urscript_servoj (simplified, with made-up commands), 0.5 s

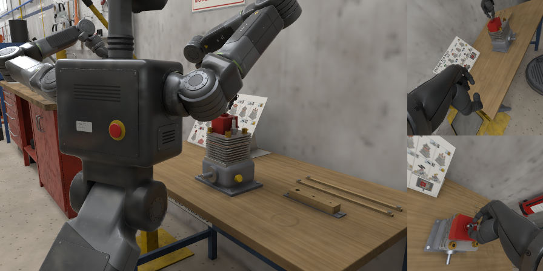R joints 139 23 -117 120 -85 90 -50, 411 -121 1040, 0 0 -100, 72 -70 0, 9, tips 16 30 124, 16 65 125, 6 43 74, -10 40 66, -21 39 60. L joints 139 76 -110 96 125 -83 -37, 412 361 1114, 0 0 -100, -50 87 1, 12, tips 17 -28 106, 17 -67 108, 6 -43 74, -10 -40 66, -21 -39 59. Torso joints 253. Base. Camera -688 -572 1233, 87 42 -24, 43 -90 -1
right: servoj([2.4245, 0.4018, -2.0352, 2.0874, -1.4916, 1.5773, -0.8742])
right: rq_move(231)
right: set_thumb([0.016, 0.030, 0.124])
right: set_index([0.016, 0.065, 0.125])
right: set_middle([0.006, 0.043, 0.074])
right: set_ring([-0.010, 0.040, 0.066])
right: set_little([-0.021, 0.039, 0.060])
left: servoj([2.4212, 1.3311, -1.9186, 1.6764, 2.1898, -1.4456, -0.6376])
left: rq_move(223)
left: set_thumb([0.017, -0.028, 0.106])
left: set_index([0.017, -0.067, 0.108])
left: set_middle([0.006, -0.043, 0.074])
left: set_ring([-0.010, -0.040, 0.066])
left: set_little([-0.021, -0.039, 0.059])
set_torso([0.253])
set_base([0.000, 0.000, 0.0000])

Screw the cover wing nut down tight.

right: servoj([2.3845, 0.2495, -2.0898, 1.8698, -1.2265, 1.7265, -0.4834])
right: rq_move(255)
right: set_thumb([0.017, 0.046, 0.119])
right: set_index([0.018, 0.048, 0.120])
right: set_middle([0.006, 0.043, 0.071])
right: set_ring([-0.010, 0.040, 0.063])
right: set_little([-0.021, 0.039, 0.057])
left: servoj([2.4217, 1.3317, -1.9185, 1.6751, 2.1897, -1.4467, -0.6386])
left: rq_move(222)
left: set_index([0.017, -0.066, 0.108])
left: set_middle([0.006, -0.043, 0.073])
left: set_ring([-0.010, -0.041, 0.065])
left: set_little([-0.021, -0.040, 0.059])
set_base([0.000, 0.000, -0.0003])
